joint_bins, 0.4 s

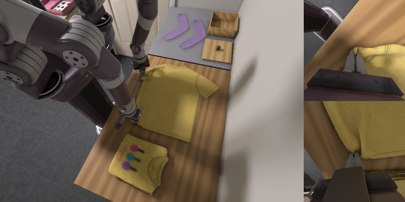R joints -15 30 78 72 -151 -3 75, 302 -120 21, -4 2 -100, 100 0 -4, 2. L joints 0 42 58 104 0 -23 -55, 237 190 30, -1 0 -100, 82 58 -1, 8. Torso joints 835. Base. Camera 534 -334 728, -22 44 -87, 94 33 -7

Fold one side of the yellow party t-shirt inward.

140 132 113 127 121 99 123 0 127 116 110 134 131 162 87 22 128 128 128 128
